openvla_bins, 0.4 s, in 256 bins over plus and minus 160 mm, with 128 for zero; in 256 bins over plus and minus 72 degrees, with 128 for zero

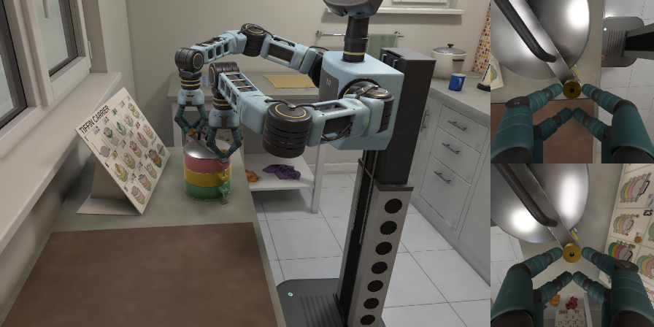R -175 -118 1270, -2 90 44, -100 1 -6, 24, tips 18 -20 131, 19 20 131, -19 8 127, -19 -8 127. L -61 -33 1100, -3 90 44, 100 0 6, 25, tips 19 20 130, 19 -21 131, -19 -7 127, -19 8 127. Base. Camera 636, 2 -90 -44

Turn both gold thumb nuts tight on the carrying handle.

119 131 121 130 46 88 54 128 127 128 128 128 128 128 128 128 128 128 128 137 125 135 131 46 89 57 128 127 128 128 127 128 128 127 128 128 129 128 128 128 128
